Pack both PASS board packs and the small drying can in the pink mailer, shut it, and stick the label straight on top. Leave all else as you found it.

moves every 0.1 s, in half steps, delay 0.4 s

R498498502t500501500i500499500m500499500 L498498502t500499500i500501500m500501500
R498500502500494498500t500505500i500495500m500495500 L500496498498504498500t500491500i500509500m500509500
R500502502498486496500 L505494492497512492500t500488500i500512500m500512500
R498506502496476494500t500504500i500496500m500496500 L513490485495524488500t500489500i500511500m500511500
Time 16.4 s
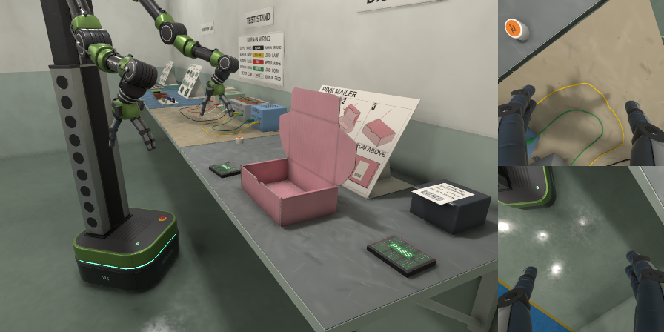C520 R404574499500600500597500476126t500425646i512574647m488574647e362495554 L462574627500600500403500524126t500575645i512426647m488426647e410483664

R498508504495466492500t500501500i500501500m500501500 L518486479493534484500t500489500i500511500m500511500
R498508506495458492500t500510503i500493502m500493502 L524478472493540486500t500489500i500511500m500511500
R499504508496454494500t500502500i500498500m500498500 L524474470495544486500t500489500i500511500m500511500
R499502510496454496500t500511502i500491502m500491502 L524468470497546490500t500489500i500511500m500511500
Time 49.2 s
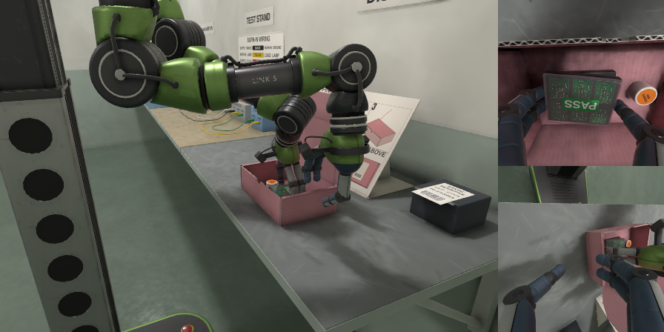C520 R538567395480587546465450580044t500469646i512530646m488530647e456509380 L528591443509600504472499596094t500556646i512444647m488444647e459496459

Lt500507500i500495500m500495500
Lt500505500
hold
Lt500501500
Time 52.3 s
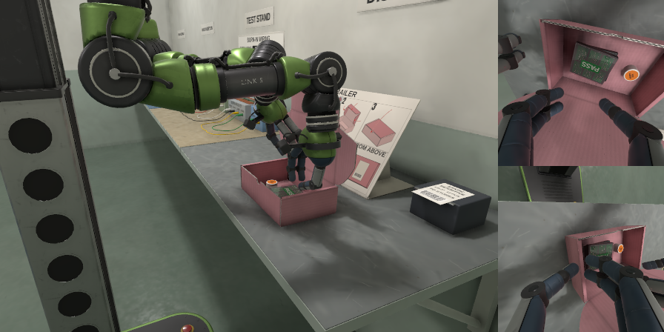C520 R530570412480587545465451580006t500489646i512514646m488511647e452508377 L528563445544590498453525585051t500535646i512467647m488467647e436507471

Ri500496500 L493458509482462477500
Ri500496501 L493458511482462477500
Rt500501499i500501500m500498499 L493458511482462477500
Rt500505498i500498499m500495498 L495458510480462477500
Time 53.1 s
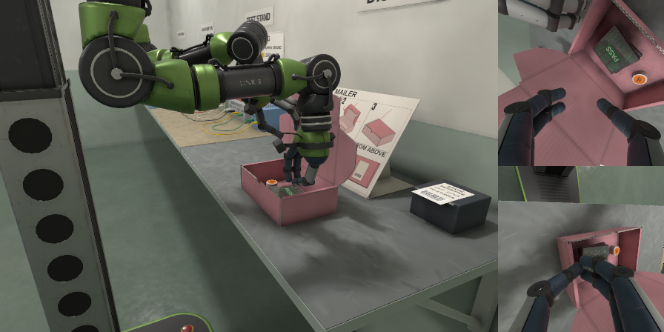C520 R529571416479586546465450579000t500495645i512507647m488505647e452508376 L527549448566575505433555550045t500532645i512470646m488470646e426508475

Rt500499500i500502500m500499499 L499458512480462477500
Rt500499500i500502500m500499499 L501458512480462477500
Ri500501500 L503460514480460479500
Rt500501499 L507460517478460480500
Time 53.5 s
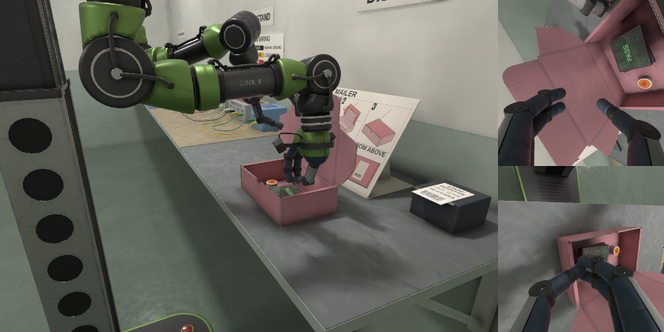C520 R529571416479586546465450579000t500498644i512505645m488503646e453508376 L527541450573568512432568528045t500532645i512470646m488470646e423509477

Ri500499500 L513464519479462482500
L518466521479462482500
L517472519483468485500
Rt500501500 L513478515485474487500
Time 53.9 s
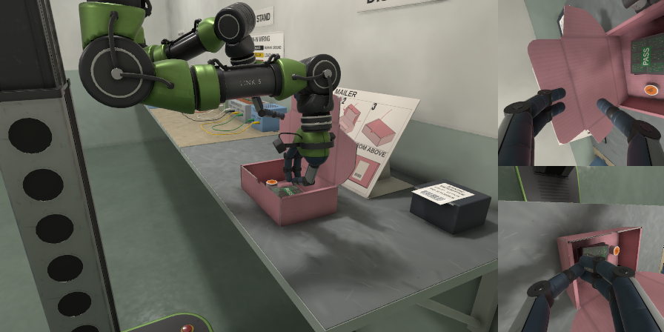C520 R529571416479586546465450579000t500496644i512506646m488504646e453508376 L527535453577560522437578505045t500532645i512470646m488470646e422509478

L507488510491484493500
L502494506
hold
hold
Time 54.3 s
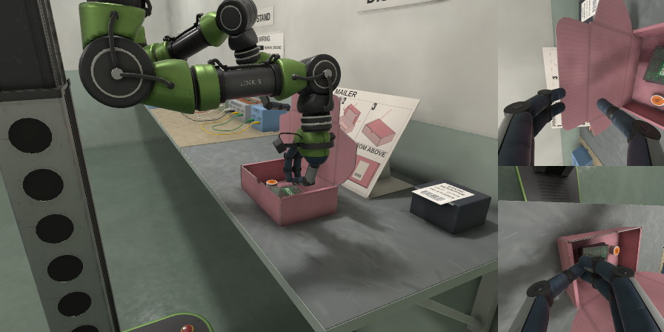C520 R529571416479586546465450579000t500496644i512506646m488504646e453508376 L531529456577556532447583484045t500532645i512470646m488470646e423509477

hold
R496510502500502498500 L513500509
R494520506 L529502516498500500500
R493530509 L544510521
R495532508 L548522520
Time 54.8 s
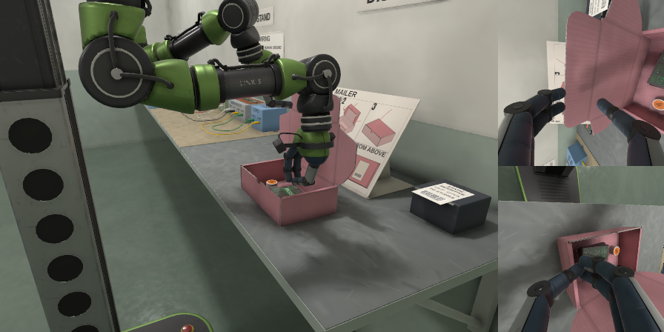C520 R528571416479586546465450579000t500496645i512506646m488504646e452508376 L531528457576555534449584479045t500532645i512470646m488470646e423509477

R496530506 L542534519500500496500
R496526504 L529540514503500492500
R496522502 L515536507507500481500
R496518500 L502528502512500473500
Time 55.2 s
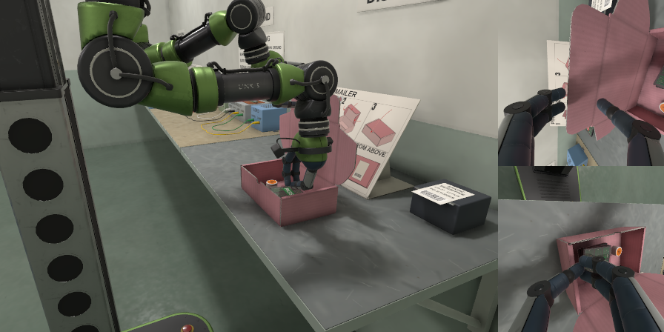C520 R528574417480587546465450579000t500496645i512506646m488504646e452508376 L537529460576555534449583478045t500532645i512470646m488470646e426508476

Rt500503499i500497499m500496499 L492516499515502463500
Rt500508495i500492496m500490495 L486508497519502458500
Rt500513492i500487494m500485493 L484506495519500454500
Rm500486493 L484506495519500454500
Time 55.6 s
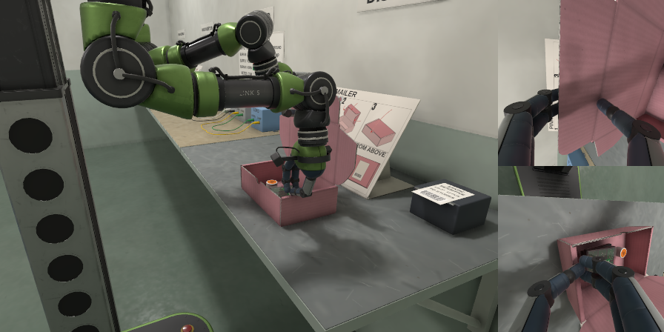C520 R528579418480587546465450579000t500498644i512506646m488505646e453508376 L542535462579550535454587480045t500532645i512470646m488470646e427508476

Rt500511494i500489495 L484510495518500452500
Rt500507497i500493497m500490496 L484512495518500452500t500500501
Rt500504500i500497499m500493498 L486516495520500452500
Rt500500501i500499500m500496499 L486520497521500454500
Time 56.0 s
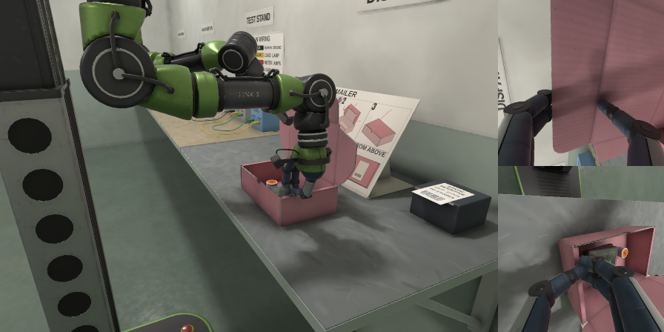C520 R528579417480587546465450579000t500501642i512505645m488503646e453508376 L540537461588526539476596490046t500532645i512469647m488469646e419509479

L488526497519502456500
L490534497517502459500i500502500m500502500
Rt500501500 L492544497514502467500t500503501m500503500
Rt500502499i500496498m500494497 L494554498510500477500t500504501i500505500m500505500
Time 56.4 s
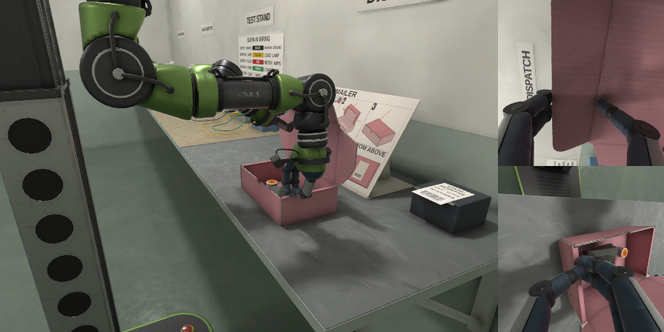C520 R528579417480587546465450579000t500501642i512506646m488504647e453508376 L538538460591498541501600501046t500531645i512468647m488468647e414509482

Rt500503499i500495498m500493497 L494560500505500490500t500502500
Rt500504499m500492497 L496560500500500500500i500507499m500508499
Rt500504498i500494497m500492496 L494558500495500510500t500499499i500507499
Rt500505498m500491496 L490554499491500519500i500508499m500508499
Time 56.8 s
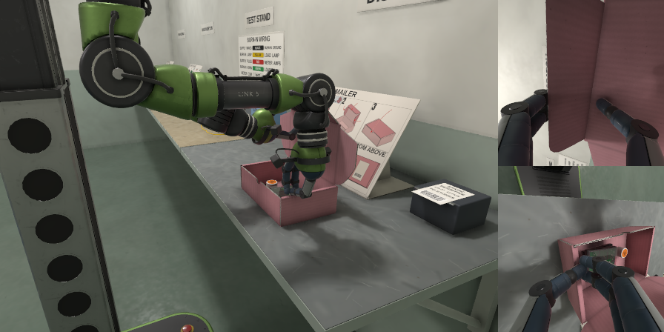C520 R528579417481587546465450579000t500500643i512506646m488504647e453508376 L536542459589475539523597510050t500532646i512465647m488464647e416509481

Rt500506498 L490548499492498523500i500508499m500508499
Rt500501500i500497499m500494498 L490542499492498523500i500508499m500509499
Ri500498499m500495498 L494528500493498517500i500508498
L496514502m500508498
